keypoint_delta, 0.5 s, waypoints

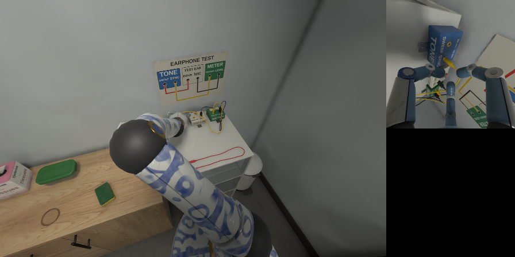R -68 602 609, 2 60 80, 3 -80 60, 25, tips 0 -20 132, 18 10 133, -18 10 133. Base. Head -9 48. Camera 692, 0 74 67, 100 0 0

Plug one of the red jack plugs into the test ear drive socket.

R527451466456533449487556462t500500500i500500500m500500500 B500500500 E499500
